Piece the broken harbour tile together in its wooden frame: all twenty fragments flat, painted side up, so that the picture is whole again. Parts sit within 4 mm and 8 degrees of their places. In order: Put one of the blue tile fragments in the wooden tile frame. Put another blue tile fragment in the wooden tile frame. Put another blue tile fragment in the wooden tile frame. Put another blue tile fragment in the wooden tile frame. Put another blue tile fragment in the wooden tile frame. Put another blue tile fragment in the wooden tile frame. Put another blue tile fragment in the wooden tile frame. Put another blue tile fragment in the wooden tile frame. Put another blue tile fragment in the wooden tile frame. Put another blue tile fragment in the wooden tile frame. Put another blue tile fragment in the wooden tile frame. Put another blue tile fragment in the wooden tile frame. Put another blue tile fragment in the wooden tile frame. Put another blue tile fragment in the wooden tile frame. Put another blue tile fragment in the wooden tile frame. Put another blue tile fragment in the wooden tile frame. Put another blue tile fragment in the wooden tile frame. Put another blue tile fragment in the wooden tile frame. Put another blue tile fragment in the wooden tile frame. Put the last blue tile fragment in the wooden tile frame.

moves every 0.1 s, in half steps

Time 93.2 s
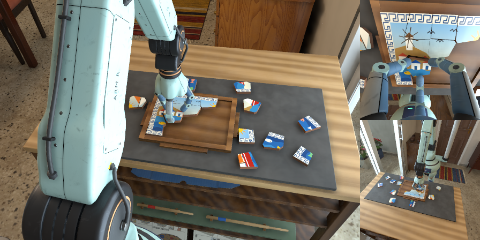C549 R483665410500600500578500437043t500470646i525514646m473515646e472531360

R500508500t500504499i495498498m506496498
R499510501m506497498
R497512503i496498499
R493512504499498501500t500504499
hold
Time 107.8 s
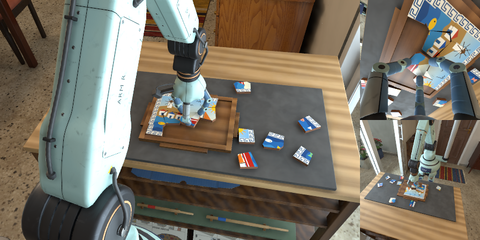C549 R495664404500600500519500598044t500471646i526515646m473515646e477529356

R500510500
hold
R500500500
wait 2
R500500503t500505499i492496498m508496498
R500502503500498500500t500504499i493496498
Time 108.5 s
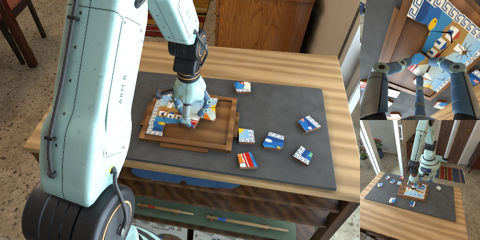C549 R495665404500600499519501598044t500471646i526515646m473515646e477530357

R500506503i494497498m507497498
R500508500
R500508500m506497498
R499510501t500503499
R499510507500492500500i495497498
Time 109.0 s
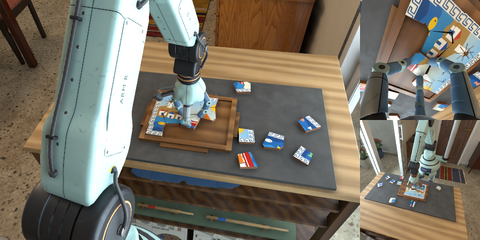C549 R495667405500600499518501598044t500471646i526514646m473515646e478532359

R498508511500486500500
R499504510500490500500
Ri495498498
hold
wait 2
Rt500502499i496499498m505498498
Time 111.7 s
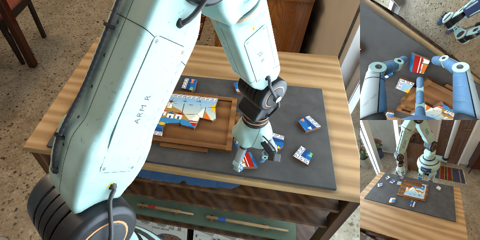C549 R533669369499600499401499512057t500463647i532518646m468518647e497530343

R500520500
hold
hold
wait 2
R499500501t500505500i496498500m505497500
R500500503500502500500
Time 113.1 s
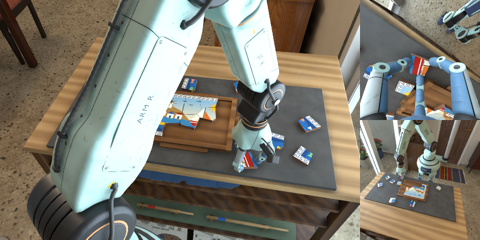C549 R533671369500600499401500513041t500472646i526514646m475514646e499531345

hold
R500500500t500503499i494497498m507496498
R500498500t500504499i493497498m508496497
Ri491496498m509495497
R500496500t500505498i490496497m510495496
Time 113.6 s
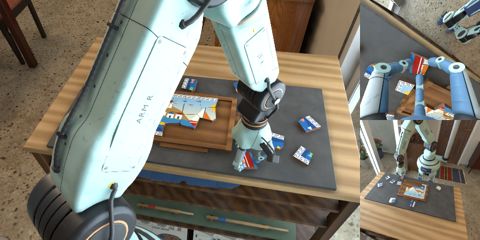C549 R533670369500600499401500513037t500475645i525513646m477512646e498531344

R500496500
R500496500
R500492500
R499484501500502500500
R493476507500514500500
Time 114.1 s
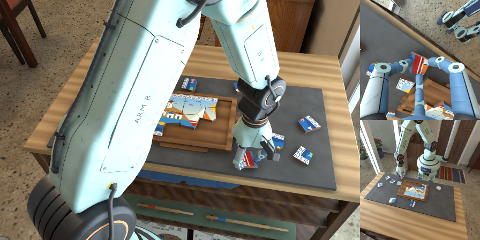C549 R533668369500600499401500514037t500475645i525513646m477511646e497529343

R485470516500528500500
R475466529500550500500
R466468542500572500500
R458482551500588500500
R451494558500602500500
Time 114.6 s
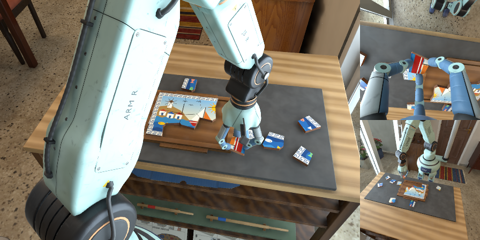C549 R525661378500600499422501563037t500475645i525514646m477511645e489526343

R451498561501606501500
R451500561501606501500
R450500560501608501500
R450500560500606500500
R458500551500590500500
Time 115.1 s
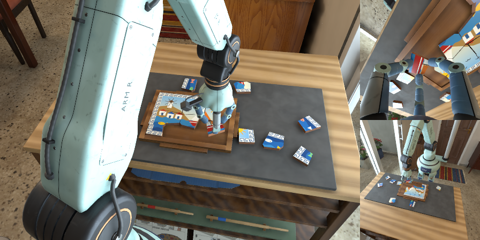C549 R511660394500600499510501599037t500475645i525514646m477511645e483527350

R467502541501572501500
R477508528501552501500
R486516517501530501500
R493518507501514501500
R499516501
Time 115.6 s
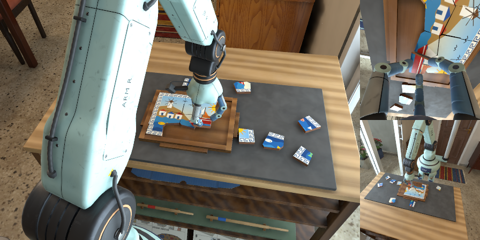C549 R505663401500600499550501587037t500475645i525514646m477511645e482530355

R500510500
hold
hold
hold
R503500500500494500500t500504499i492496497m508497497
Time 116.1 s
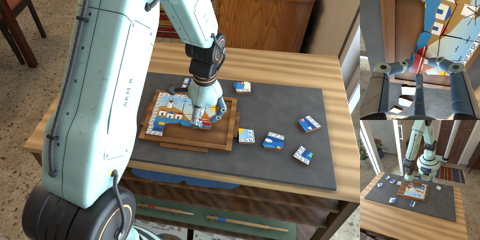C549 R505665401500600500549501587037t500475645i525514646m477511645e482531355

R507502501500490500500t500503499
R504504501500492500500i493497498m507498498
R501508501m506498498
R500510500t500502499i494497498
R500510500m506499498
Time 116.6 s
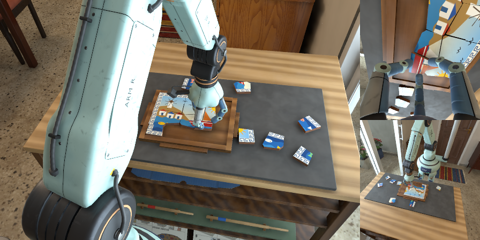C549 R506667401499600499545501589037t500475645i525513646m477511646e483532356

R500508503i494498498
R497506506t500502500
R499504504
hold
Ri495498498m505499498
hold
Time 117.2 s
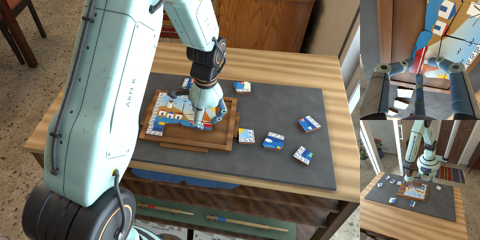C549 R506668402500600500545501589037t500475646i525513646m477511645e483533358

hold
Rt500498500i498500499m502501500
R500498500t500492501i503503500m495505501
R500496500t500489501i507505501m491507501
R500494500t500490501m490506501
R500488500t500495500
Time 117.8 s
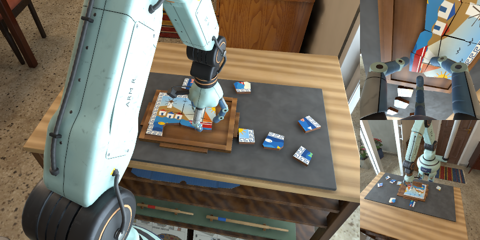C549 R506667402500600500545501589054t500465647i530517647m470517646e483533357

R503480500500502500500
R518470492500516500500
R540468483500532500500
R573480469500558500500
R598494460500578500500
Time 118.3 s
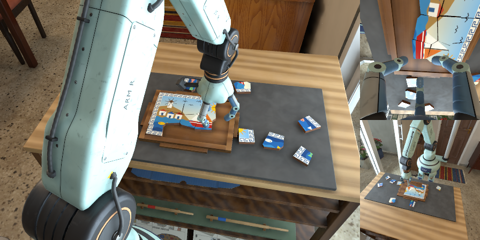C549 R515660398500600500566500575058t500463646i532518647m468518646e485529352

R605504458499582499500
R596510462499578499500
R567514472499556499500
R540516483499534499500
R518510492501516499500
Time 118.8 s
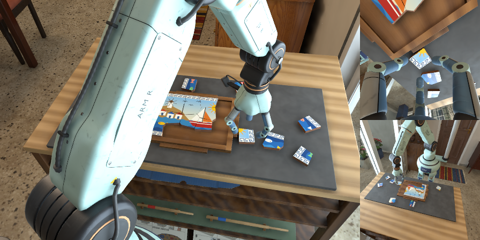C549 R536663390499600499597501525058t500463646i532518647m468519646e496534350

R504504498501504499500
R500500500
R500500500
hold
R500506500
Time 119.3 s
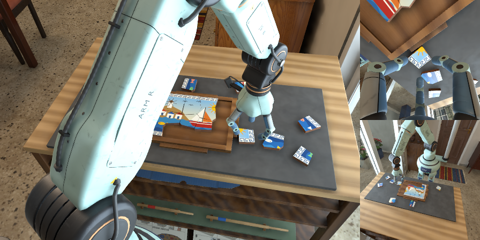C549 R537664390500600500597500523058t500463646i532518647m468519646e497534350

R500514500
R500522500
R500524500
R500520500
R500518500
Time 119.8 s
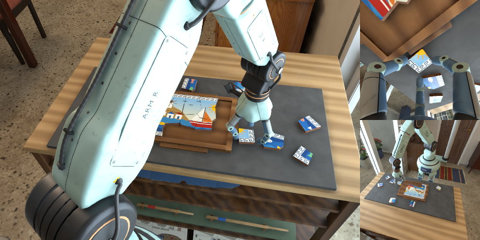C549 R537669390500600500597500523058t500463646i532518647m468519646e499537352

R500514500
R500510500
R500506500
hold
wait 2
Rt500504500i495497500m504498500
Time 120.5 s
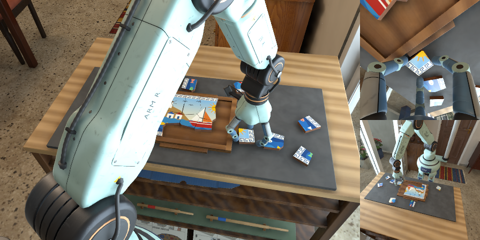C549 R537671390500600500597500523058t500463646i532518647m468519646e500538353

hold
Rt500504500m504498500
Rt500499500i499500500m504498500
Rt500499500m504498500
R500500500m504497500
Rt500503500i496497499m503498499
Rt500507498i491495497m506496497
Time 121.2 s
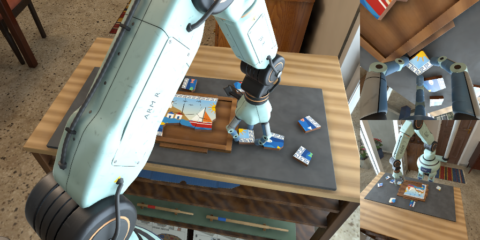C549 R537671390500600500597500523049t500466647i529516647m474515647e500538353

hold
Rt500506499m506496498
hold
R499502499t500503499i494497498m506496498
R500500500t500504499i493496498m506495498
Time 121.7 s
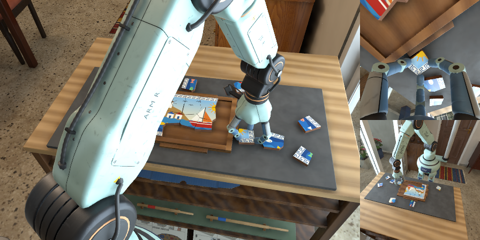C549 R537671390500600500597500523039t500471645i523514645m477514645e499538353

R500500500t500504499i493495498m507495498
Rt500505499i493495498
R500498500m506495497
hold
R500496500
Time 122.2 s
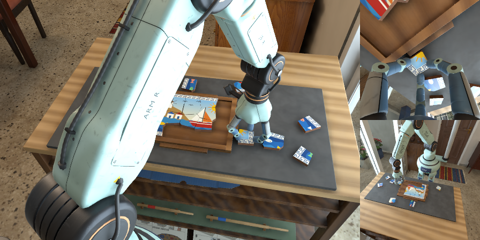C549 R537670390500600500597500523036t500470646i520512645m480513645e499538353

hold
R500496500
R500494500
R500488500
R497480506500492500500
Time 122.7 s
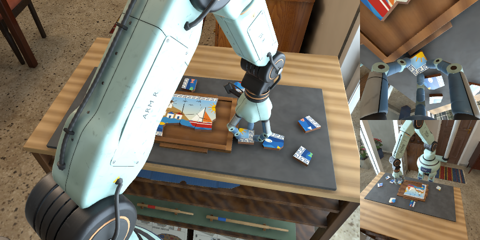C549 R537669390500600500597500523036t500470646i520512645m480513645e499537352

R493472513500480500500
R488468527500464500500
R482466546500444500500
R476474560500426500500
R473488570500412500500
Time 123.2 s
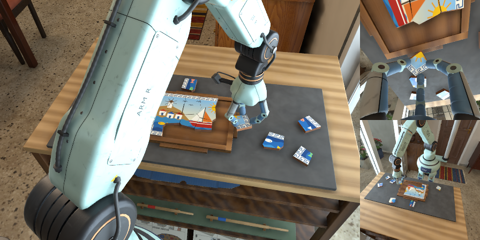C549 R533661399500600500579500561035t500470646i519511645m480513645e494534353

R470498573499406501500
R470500576500404500500
R471498572500408500500
R475500559500422500500
R483506544500444500500
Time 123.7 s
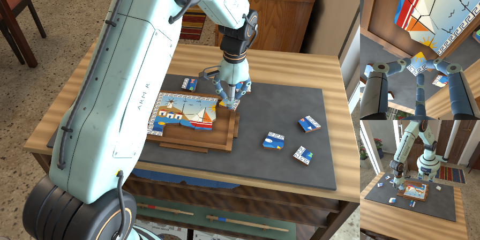C549 R525660418500600499507501600035t500470646i519511645m480513645e491540362

R490514529501464501500
R495518514501480501500
R499518504
R500514500
hold
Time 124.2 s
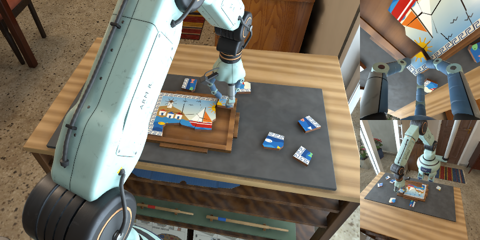C549 R524665422500600499489501599035t500470646i519511645m480513645e491544365

hold
hold
R496502504496492502500t500505498i497498498m503496498
R490504507492484503500i498499499m503497499
R492508506493486502500t500504499i499499499m502497499
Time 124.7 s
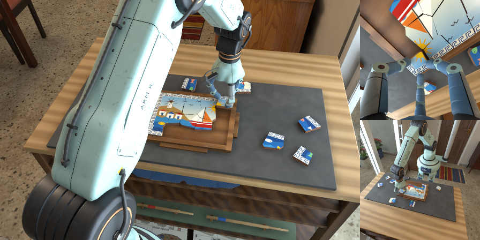C549 R523665422499600496484504599035t500470646i519512644m480513645e491546366

R497508503
R497508500500500500500m502497499
R496504502500502500500t500503499i500499500m501497499
R496504502500502500500
R499504501
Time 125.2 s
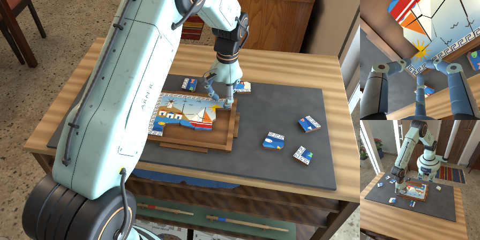C549 R522667423499600495482505598035t500470646i519511644m479514645e491547368

R501506501m501498499
R501506501
hold
hold
hold
Rt500501499i502501500m500498500
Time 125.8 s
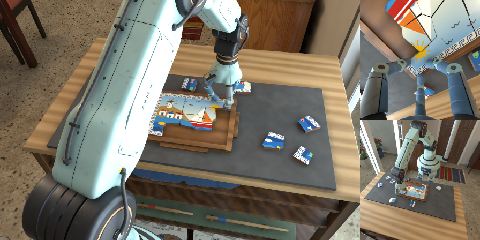C549 R522668423499600495482505598035t500470646i519511644m479514645e491548368

R500498500t500497500i507504501m495501501
R500496500t500493501i512507502m489504502
R500494500t500491501i512507502m488506502
R500488500
R501478499
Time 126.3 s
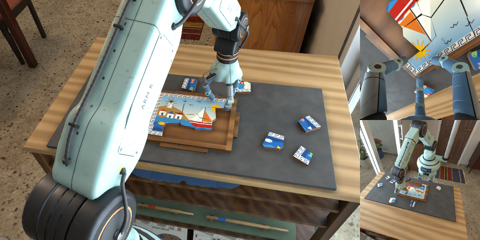C549 R522666423499600495482504598058t500462646i532518646m468519647e491547367

R511470488
R522468474500498500500
R537478455503494500500
R552494439503492500500
R567500423501492499500
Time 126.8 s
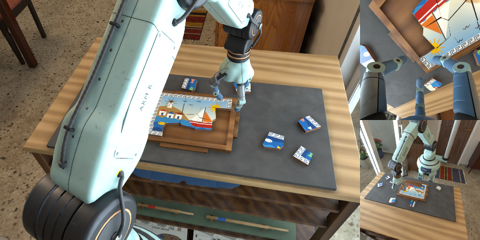C549 R530660414499600497479503598061t500461646i533519647m467519647e493541361

R576500413501490499500
R576498410503488500500
R574502410501490499500
R567508420501492499500
R552514439501492499500
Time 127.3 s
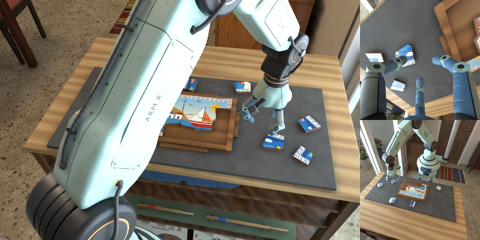C549 R550661391499600499470500595061t500461646i533519647m467519647e502538350

R537524458
R522530477499498499500
R510532490
R503530497
R500526500
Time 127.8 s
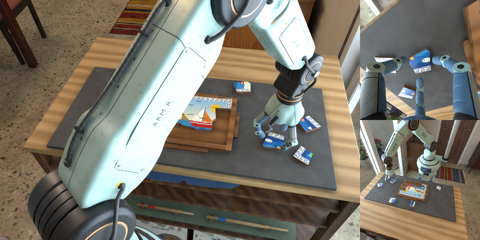C549 R555669385500600499467501594061t500461646i533519647m467519647e508541349

R499520501
hold
hold
R500500500
hold
Rt500505500i496498500m505497500
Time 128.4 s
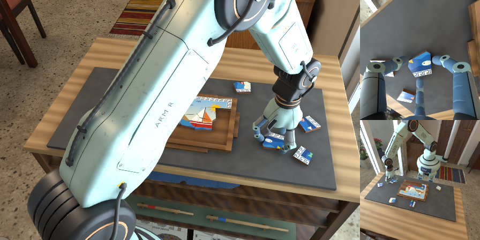C549 R555671385500600499467501594061t500461646i533519647m467519647e509543350

hold
Rt500505500i496498500m505497500
Rt500505500i496498500m505497500
Rt500505500i496498500m501499500
Rt500499500i499499500
Rt500503499i496497499m506497498
Rt500506498i493496498m510494497
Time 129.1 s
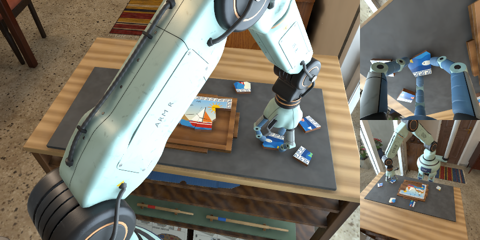C549 R555671385500600499467501594049t500467647i528516647m472516647e509543350

Rm509495497
Ri494496498
Rt500504499i494496498m507496498
R500502497t500504499i493495497m508495497
R500500497t500505499i491495497m509494497
Rt500506499i490494497m511494497
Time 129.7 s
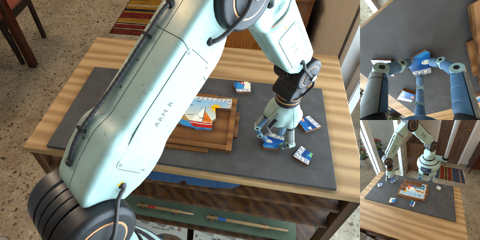C549 R555671385500600499467501594041t500472646i525515646m475514646e508543350

R500498500m510494496
R500498500t500506498
R500496500m510494496
R500496500
R500496500
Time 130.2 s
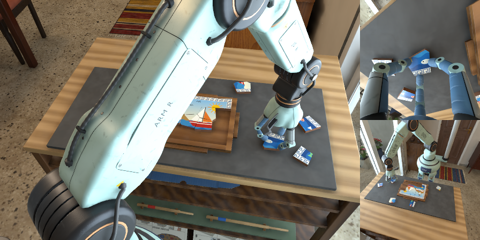C549 R555670385500600499467501594041t500471646i524514646m476514646e508542350

R500490500
R499484501
R490476502500512500500
R476468502500526500500
R456466506500546500500
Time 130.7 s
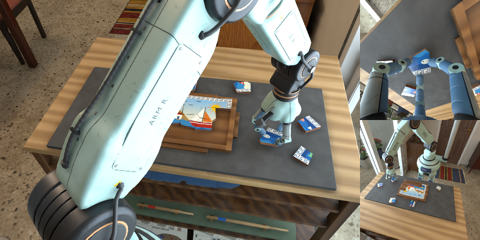C549 R552664385500600499480501598041t500471646i524514646m476514646e505538349

R439468509500566500500
R427480511500584500500
R418492511501594501500
R414498513501598501500
R413500511501600501500
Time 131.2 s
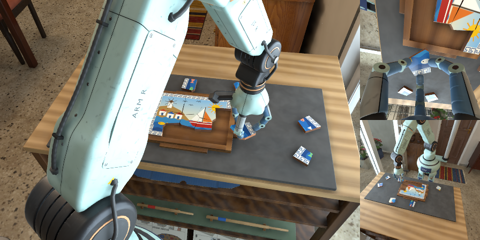C549 R531660388501600500559500581041t500471646i524514646m476514646e493530348

R413500511500600503500
R414500513500598503500
R414500513500598500500
R413500511500598500500
R414500510501598501500
